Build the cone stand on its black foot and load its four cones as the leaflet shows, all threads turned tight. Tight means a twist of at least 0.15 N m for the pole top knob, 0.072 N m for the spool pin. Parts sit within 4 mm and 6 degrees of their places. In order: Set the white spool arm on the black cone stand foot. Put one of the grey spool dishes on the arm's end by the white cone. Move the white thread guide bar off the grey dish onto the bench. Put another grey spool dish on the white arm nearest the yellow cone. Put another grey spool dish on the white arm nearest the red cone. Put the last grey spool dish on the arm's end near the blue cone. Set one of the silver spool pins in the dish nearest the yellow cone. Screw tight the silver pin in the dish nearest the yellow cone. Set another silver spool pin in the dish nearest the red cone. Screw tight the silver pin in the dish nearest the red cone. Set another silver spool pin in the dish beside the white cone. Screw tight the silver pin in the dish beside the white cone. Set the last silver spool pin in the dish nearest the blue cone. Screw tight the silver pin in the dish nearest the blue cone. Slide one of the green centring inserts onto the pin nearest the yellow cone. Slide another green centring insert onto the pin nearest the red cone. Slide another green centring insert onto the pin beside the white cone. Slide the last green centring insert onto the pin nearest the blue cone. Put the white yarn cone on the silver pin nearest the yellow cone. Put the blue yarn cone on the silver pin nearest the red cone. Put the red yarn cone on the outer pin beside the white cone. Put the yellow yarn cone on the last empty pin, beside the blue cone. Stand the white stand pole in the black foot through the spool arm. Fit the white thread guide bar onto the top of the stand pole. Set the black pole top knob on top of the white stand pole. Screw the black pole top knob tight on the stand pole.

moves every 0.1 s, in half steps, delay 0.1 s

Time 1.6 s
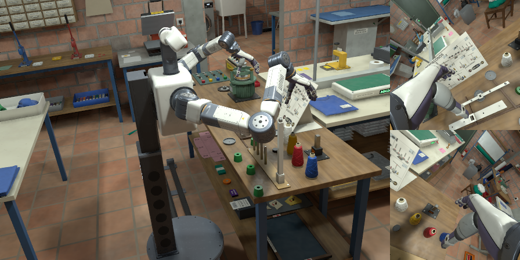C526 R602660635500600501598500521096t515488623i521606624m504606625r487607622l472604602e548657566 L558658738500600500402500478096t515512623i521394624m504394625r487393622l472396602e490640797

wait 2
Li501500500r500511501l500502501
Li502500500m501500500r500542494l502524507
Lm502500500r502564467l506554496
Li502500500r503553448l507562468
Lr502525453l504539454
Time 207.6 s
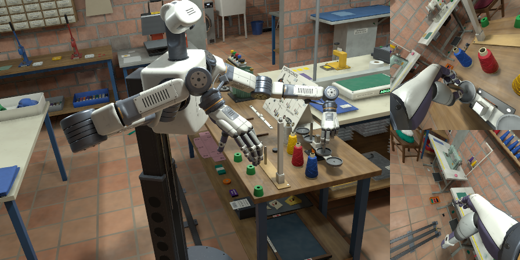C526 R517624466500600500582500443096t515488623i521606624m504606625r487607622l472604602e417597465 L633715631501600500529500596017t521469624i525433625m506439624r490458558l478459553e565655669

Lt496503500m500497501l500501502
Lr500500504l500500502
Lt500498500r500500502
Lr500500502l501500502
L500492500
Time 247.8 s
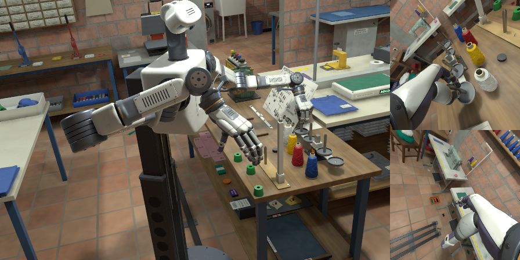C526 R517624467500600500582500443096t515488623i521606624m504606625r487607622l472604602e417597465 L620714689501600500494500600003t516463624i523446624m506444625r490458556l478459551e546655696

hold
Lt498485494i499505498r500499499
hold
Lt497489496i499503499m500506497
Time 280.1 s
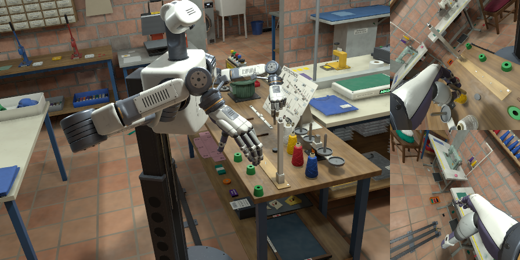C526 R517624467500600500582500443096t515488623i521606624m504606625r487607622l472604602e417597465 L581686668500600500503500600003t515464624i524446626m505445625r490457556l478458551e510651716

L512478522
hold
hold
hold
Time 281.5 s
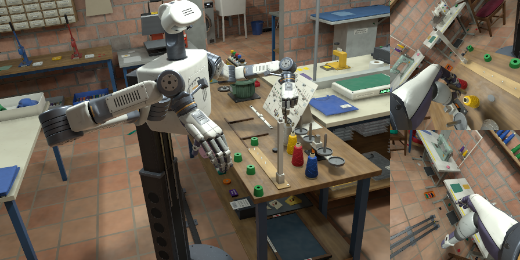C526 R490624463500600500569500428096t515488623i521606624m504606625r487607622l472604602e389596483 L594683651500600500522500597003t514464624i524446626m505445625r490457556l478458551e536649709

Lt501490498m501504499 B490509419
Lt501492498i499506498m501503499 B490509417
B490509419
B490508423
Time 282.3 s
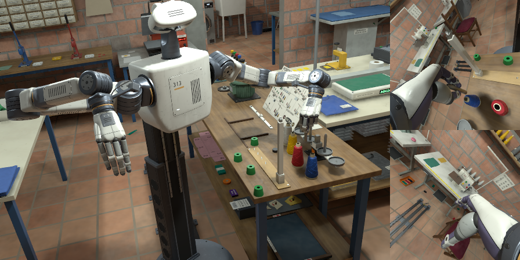C526 R430624474500600500533500406096t515488623i521606624m504606625r487607622l472604602e346596533 L602684602500600500561500579004t514465624i524447626m507444625r490457556l478458551e572649679

B496502469
B498501483
hold
hold
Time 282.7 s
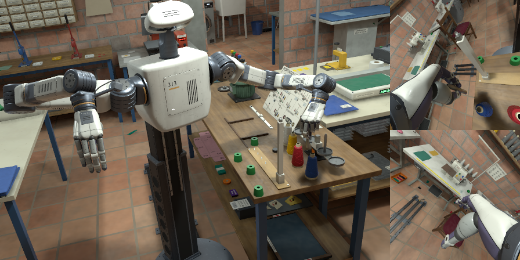C526 R419624478500600500526500403096t515488623i521606624m504606625r487607622l472604602e341596541 L600683592500600500567500574004t514465624i524447626m507444625r490457556l478458551e576649674

hold
hold
hold
L505502503500492500500
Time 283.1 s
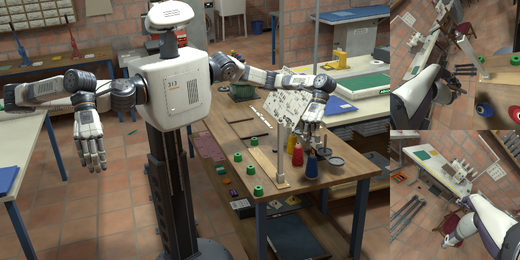C526 R419624478500600500526500403096t515488623i521606624m504606625r487607622l472604602e341597541 L601684592500600500567500575004t514465624i524447626m507444625r490457556l478458551e575649674

L511506504500482500500
L518512507500472500500
L520514508500466500500
L522516510500460500500
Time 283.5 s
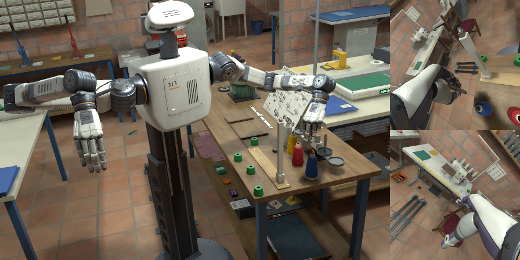C526 R419624478500600500526500403096t515488623i521606624m504606625r487607622l472604602e341597541 L603685593500600500556500583004t514465624i524447626m507444625r490457556l478458551e572652675

L522516510500458500500t502491498r500500501
L524516510498456500500
L524516510498458500500
L524516510500458500500
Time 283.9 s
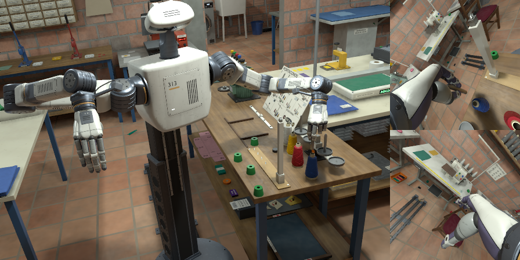C526 R419624478500600500526500403096t515488623i521606624m504606625r487607622l472604602e341597541 L607688595500600499531501595004t514465625i524446626m507444625r490457556l478458551e566656678

L524516510500458500500
L525516512500458500500
L525514512500458498500
L524516510500458498500
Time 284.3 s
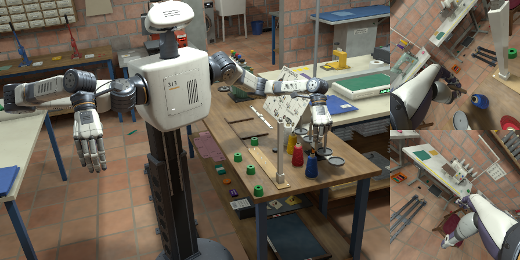C526 R419624478500600500526500403096t515488623i521606624m504606625r487607622l472604602e341597541 L612691597499600499506501600004t514464625i524446626m507444625r490457557l478458551e562659679

L522516510500458500500
L524516510498458500500
L524516510498458500500
L524516510500458500500
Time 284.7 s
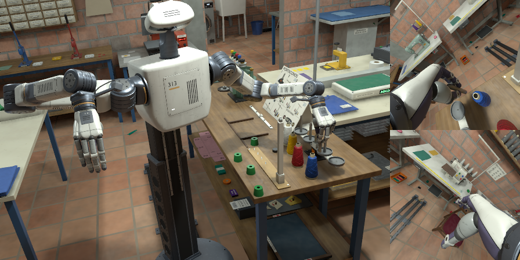C526 R419624478500600500526500403096t515488623i521606624m504606625r487607622l472604602e341597541 L617695599500600498474502597004t514464625i524446626m507444625r490457557l478458551e556663680

L524516510500458500500
L524516510500458500500t503491497m499504498
L524516510500458500500
L524516510500458500500
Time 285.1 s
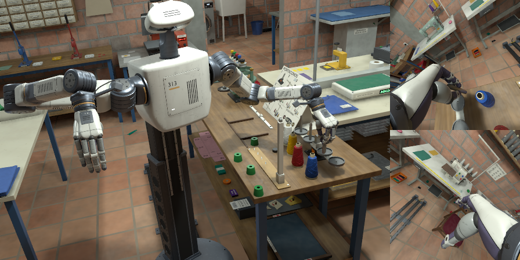C526 R419624478500600500526500403096t515488623i521606624m504606625r487607622l472604602e341597541 L621697601500600498451501587004t514464625i524446626m507444625r490457557l478458551e553666679

L524516510500458500500
L524516510500458498500
L524516510500458500500r500500499
L522518510500458500500t502490497
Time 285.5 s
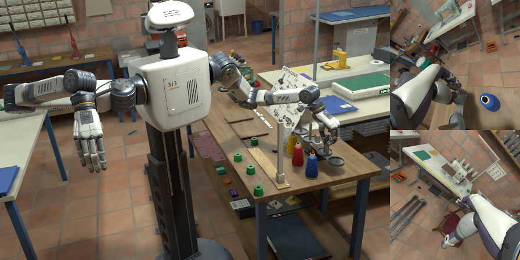C526 R419624478500600500526500403096t515488623i521606624m504606625r487607622l472604602e341597541 L627701603500600498426502567004t515464624i524446626m506444625r490457557l478458551e550672675

L525516512500458500500m500504498
L525516512500458500500
L524516510500458500500i498507497
L524516510500458500500
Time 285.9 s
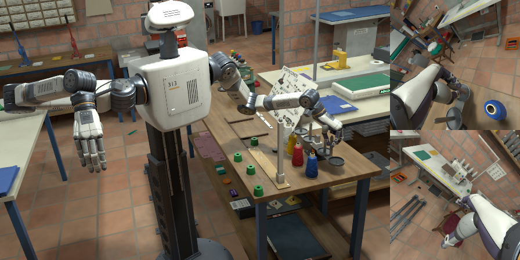C526 R419624478500600500526500403096t515488623i521606624m504606625r487607622l472604602e341597541 L631704605500600497410501543004t515464624i524446626m506444625r490457556l478458551e549676669

L524516510500458500500t502489497
L522516510500460500500
L520514508500464500500
L518510507500470500500m500505498
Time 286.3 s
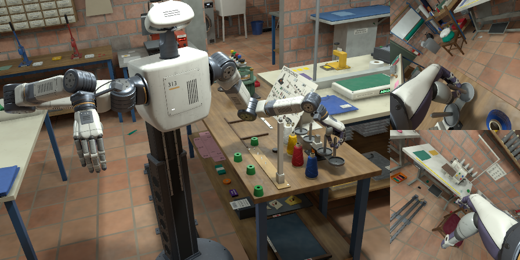C526 R419624478500600500526500403096t515488623i521606624m504606625r487607622l472604602e341597541 L636707607501600497401501517003t515464625i524446625m506444625r490457556l478458551e548681662

L513508506502476500500
hold
hold
L500500500500500500500
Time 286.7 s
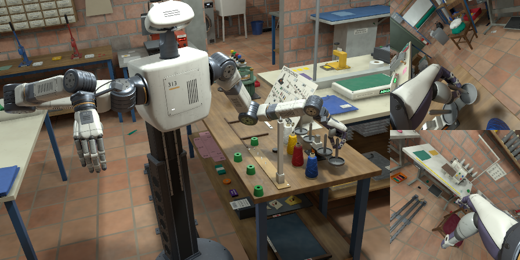C526 R419624478500600500526500403096t515488623i521606624m504606625r487607622l472604602e341597541 L638709608501600498400501503003t515464625i524446625m506444625r490457556l478458551e549682659

hold
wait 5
L500510498502500502500
L499522496505502503500
L499526496
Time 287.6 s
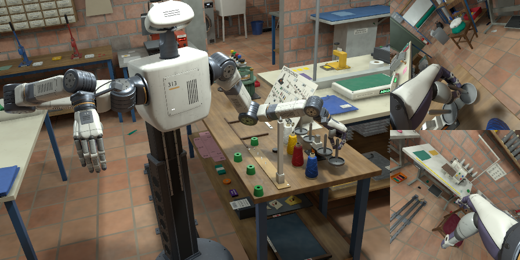C526 R419624478500600500526500403096t515488623i521606624m504606625r487607622l472604602e341597541 L638711608500600499400500504003t515464625i524446625m506444625r490457556l478458551e549682658

L502522498
L504514499
L504506501
L504500501
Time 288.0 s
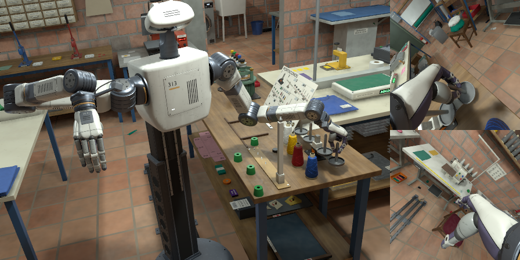C526 R419624478500600500526500403096t515488623i521606624m504606625r487607622l472604602e341597541 L638714608500600500400500504003t514464625i524447625m506445625r490457556l478458551e549683658

Li498506498m500504499
Lt502491497m500503499
hold
hold
L500500498500514500500
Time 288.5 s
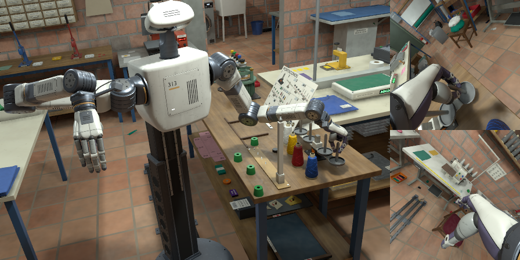C526 R419624478500600500526500403096t515488623i521606624m504606625r487607622l472604602e341597541 L639714608500600500400500504004t515465624i524446626m506445625r490457556l478458551e549683658

L500500498500530500500
L500500500500560500500
L500500500500586500500
L500500500498602500500
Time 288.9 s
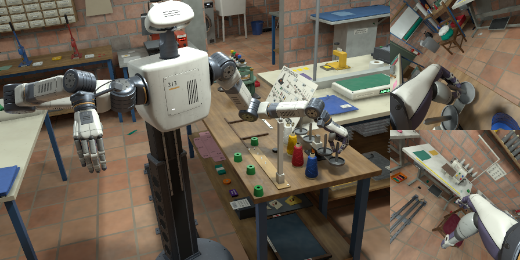C526 R419624478500600500526500403096t515488623i521606624m504606625r487607622l472604602e341597541 L639714608500600501405500531004t515465624i524447626m506445625r490457556l478458551e550679663

L500500500498606500500t501490497
L502500500498606500500t501488497m500504498e559432532
L502500500500606500500t501487496i498507497
L502500500498606500500
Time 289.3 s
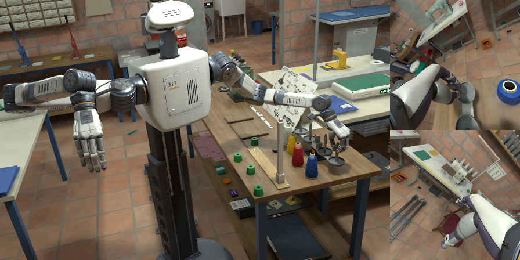C526 R419624478500600500526500403096t515488623i521606624m504606625r487607622l472604602e341597541 L639714608500600501456499590004t515465625i524446626m506445625r490457556l478458551e563663675

L502500500498606500500
L502500498498608500500
L500500498500606500500
L500498498500606500500
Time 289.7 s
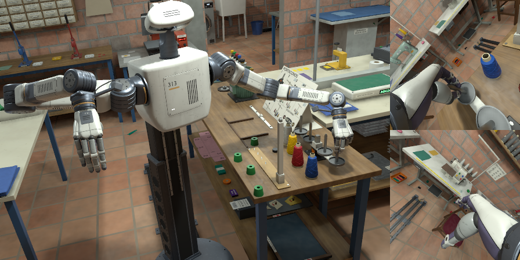C526 R419624478500600500526500403096t515488623i521606624m504606625r487607622l472604602e341597541 L639714608500600500525500597004t515465625i524446625m506445625r490457556l478458551e577656666

L500498500500608500500
L500498500500606502500
L500498498500600502500
L500498498502568502500
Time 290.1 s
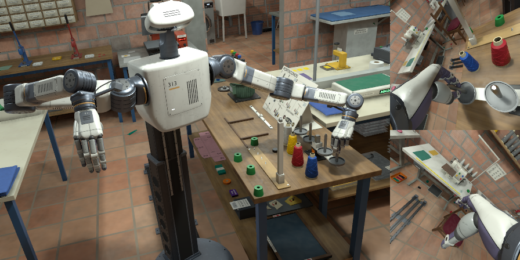C526 R419624478500600500526500403096t515488623i521606624m504606625r487607622l472604602e341597541 L639714608500600499582500558004t515464625i524446625m506445625r490457556l478458551e588651648

hold
L500498498502506500500
hold
hold
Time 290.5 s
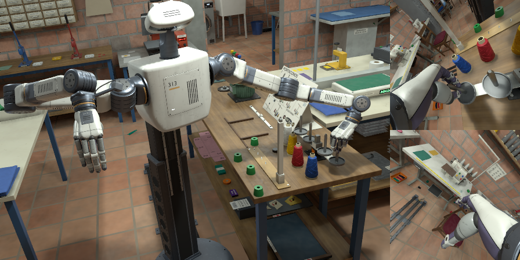C526 R419624478500600500526500403096t515488623i521606624m504606625r487607622l472604602e341597541 L639714608500600500589500546004t515464625i524446626m506445625r490457556l478458551e590651644

L500500498500498500500t500494498i499504499m500502499
L500500498500492500500t500499500i500501500m500501500
L500500498500484500500t500502500i500498500m500498500
L500500500500470500500t500504500i500495500m500496500
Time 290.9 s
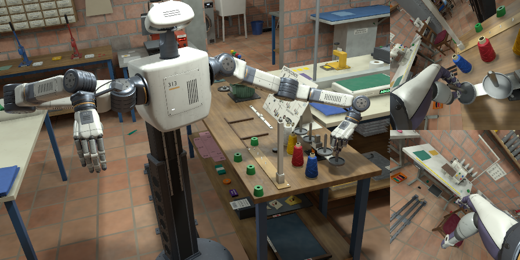C526 R419624478500600500526500403096t515488623i521606624m504606625r487607622l472604602e341597541 L639714608500600500586500551006t515466625i524445626m506444625r490457556l478458551e589651646

L500500500500440500500t500505500i500491500m500493500r500501502l500501501
L500502500500410500500t500504499i500492499r500503503l500500503
L498500502500394500500t500501500i500496500m500497500r500502506l500501504
L498500502500388500500t500499500i499500500r500501504
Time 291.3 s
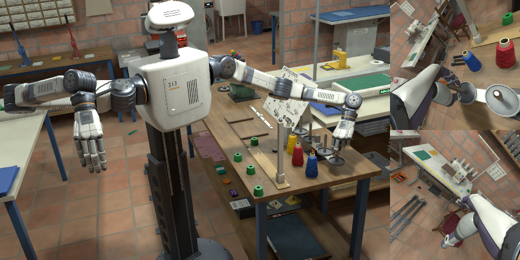C526 R419624478500600500526500403096t515488623i521606624m504606625r487607622l472604602e341597541 L639714608500600500557500582017t515470624i524437625m506438625r490459558l478459553e585653654

L498498500498388500500r500500503l501502505e424530583
L500500500498388500500r500500502l501502503
L500500500500390500500r500500502l501501503
L500500500500392498500r500500502l500500502
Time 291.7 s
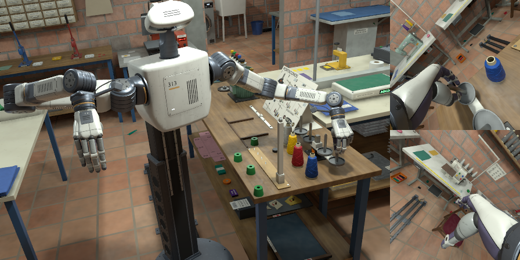C526 R419624478500600500526500403096t515488623i521606624m504606625r487607622l472604602e341596541 L639714608499600501477499597016t515469625i523438626m506438625r490460563l479461558e568659674

L500500500500396498500r500500502e440532526
L498502500498398498500r500500502l500500501
L500502498500396500500r500500502
L500502498500392500500e455578445
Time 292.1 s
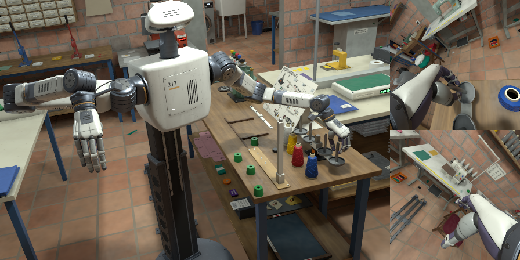C526 R419624478500600500526500403096t515488623i521606624m504606625r487607622l472604602e341596541 L639714608500600500420500560016t515469625i523438626m506438625r490460565l479461559e557666676

L502500498500388500500
L500502498500386500500
L500500498500386502500
L500502498502388502500
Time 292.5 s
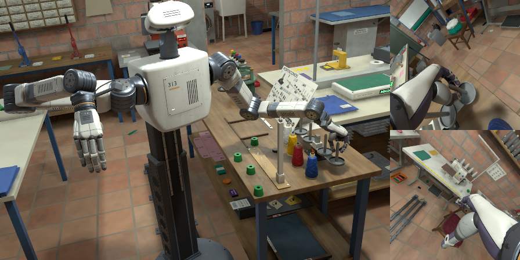C526 R419624478500600500526500403096t515488623i521606624m504606625r487607622l472604602e341597541 L639714608500600499401500489016t515469625i523438626m506438625r490460566l479461559e551681659

L500502498502418502500
L499502496502458502500
L498502498
hold
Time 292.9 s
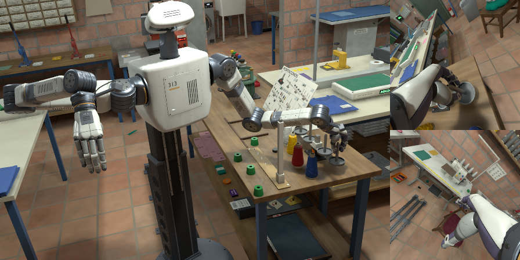C526 R419624478500600500526500403096t515488623i521606624m504606625r487607622l472604602e341597541 L639714608500600500412500453016t515469625i523438626m506438625r490460566l479461559e552685647

hold
hold
L500502500500504500500t500497500i500503500m500502500
L500502500500506500500t500494500i500506500m500505500
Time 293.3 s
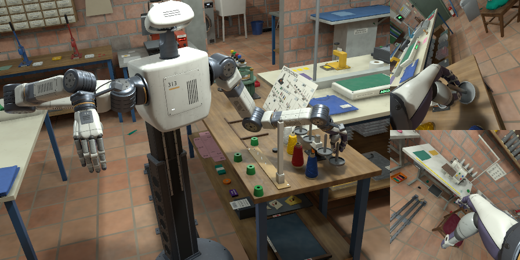C526 R419624478500600500526500403096t515488623i521606624m504606625r487607622l472604602e341597541 L639714608500600500411500454015t515468625i523438626m506438625r490460566l479461559e552685647

L500500502500508500500m500505500
L500500502500510500500t500494500i500506500m500505500
L500500502500510500500t500500499i500506500m500505500
L500500500500510500500t500497499i500502499m500501499
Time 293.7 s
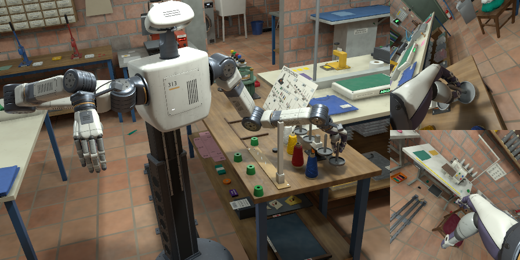C526 R419624478500600500526500403096t515488623i521606624m504606625r487607622l472604602e341597541 L639714608500600500409500459007t515465625i524443626m507442626r490460566l479461559e552685648

L500500500500516500500t500490497i499504498m500503498r500500499l500500499
L500500500500528500500t501482494i499505497m499504497r500500497l500500497e499486537
L500500500500558500500t501480493i498508497m499507497l501500497
L500500500500588500500t501482493m499508496r500500497
